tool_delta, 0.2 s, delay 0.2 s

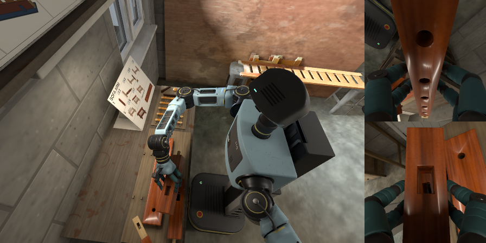R -11 806 242, 26 78 -57, -88 44 21, 53, tips 19 -34 130, 19 36 131, -19 35 131, -19 -35 131. L 0 810 -102, -19 94 27, -82 0 -57, 25, tips 19 20 130, 19 -21 131, -19 -21 131, -19 20 130. Base. Camera 1742, 4 80 60, 100 -5 0

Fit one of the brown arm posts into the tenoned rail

R443574431500515586485t500526493i501461486m501467490r501535488 L408502539506501519485t500480492i500536480m500536481r500466482 B500500500
